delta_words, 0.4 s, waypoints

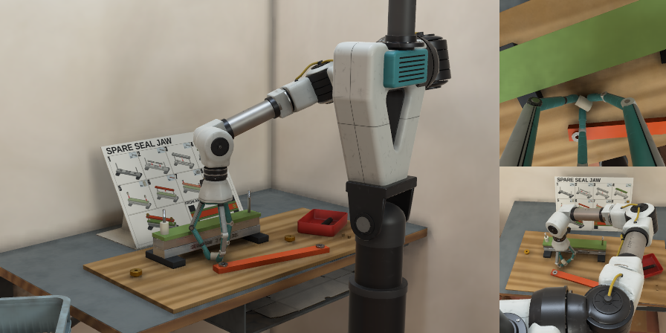R -85 648 1856, 0 100 0, 100 0 -10, 22, tips 0 -17 199, 15 8 199, -16 8 199. Base. Camera 674, 0 22 98, 100 0 0

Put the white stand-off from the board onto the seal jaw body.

R right 0 close 18t500510497i487493496m514494496
